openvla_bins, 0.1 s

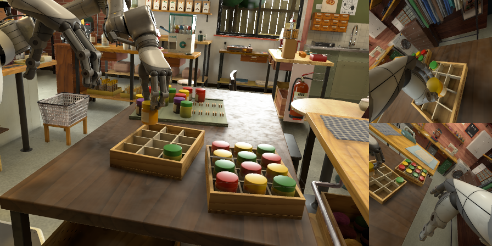R -219 -86 564, -7 95 32, 98 13 -17, 104, tips 9 -10 133, 25 112 135, 6 113 135, -11 113 131. L -90 -56 856, -7 95 32, -55 -30 78, 37, tips 14 -23 134, 26 -77 136, 7 -75 135, -11 -46 60. Base. Camera 365, 6 -95 -32

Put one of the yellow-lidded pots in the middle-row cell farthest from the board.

128 128 128 128 128 128 255 128 128 128 128 128 128 128 128 128 128 128 128 130 133 114 128 141 132 53 128 128 128 128 128 128 128 128 128 128 128 128 128 128 128
